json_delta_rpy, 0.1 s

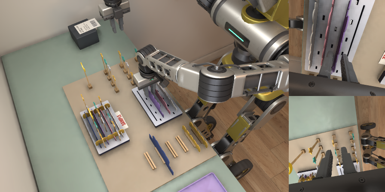R 398 -361 216, 0 1 -100, -100 1 0, 20. L 398 -103 70, 0 -1 -100, 100 -1 0, 19. Base. Camera 684 481 920, -24 -55 -80, -88 47 -6

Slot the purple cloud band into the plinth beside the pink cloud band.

{"left": {"grip": 0.18}}
